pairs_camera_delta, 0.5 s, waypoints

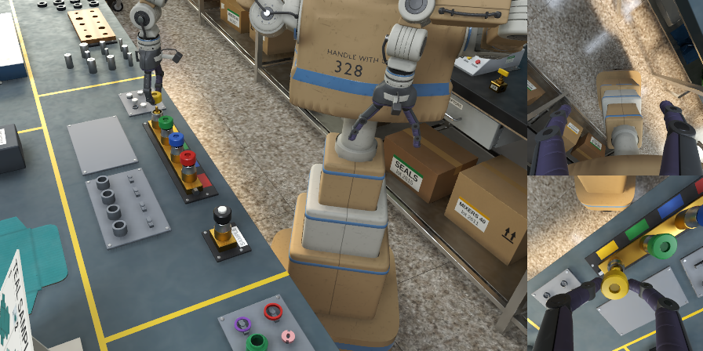R -309 -228 1394, -4 78 62, -17 60 -78, 33, tips 0 -25 146, 0 24 146. L 281 -86 1138, -3 78 63, -99 -12 9, 126, tips 0 75 146, 0 -74 147. Base. Camera 828, 4 -78 -63

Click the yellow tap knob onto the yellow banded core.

R: position x=+3 y=+4 z=+4 rotation rx=+0.1 ry=+0.2 rz=-0.3 grip=-15 thumb thumb_x=+0 thumb_y=+16 thumb_z=-5 index index_x=+0 index_y=-24 index_z=-9 | L: position x=+0 y=+0 z=+0 rotation rx=-0.1 ry=+0.0 rz=+0.1 | base forward=+0 left=+0 turn_left=+0.0
